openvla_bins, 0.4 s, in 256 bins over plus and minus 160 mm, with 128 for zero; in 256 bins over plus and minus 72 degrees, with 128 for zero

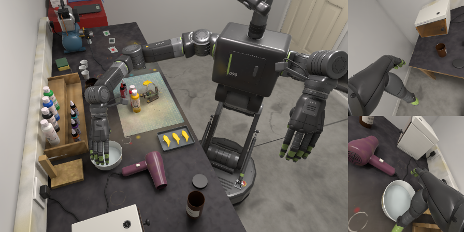R -270 131 963, 0 74 67, 11 67 -73, 96, tips 15 -36 106, 21 130 107, 4 131 108, -13 131 105, -30 124 85. L 326 67 672, -1 70 72, 44 -64 63, 96, tips 15 12 123, 21 -106 124, 4 -106 125, -13 -107 122, -28 -104 102. Camera 856, 1 -70 -72

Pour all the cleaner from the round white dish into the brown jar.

128 129 129 128 128 128 255 128 128 128 128 128 128 128 128 128 128 128 128 128 128 128 153 162 128 128 128 128 255 128 128 128 128 128 128 128 128 128 128 128 128 128 128 128
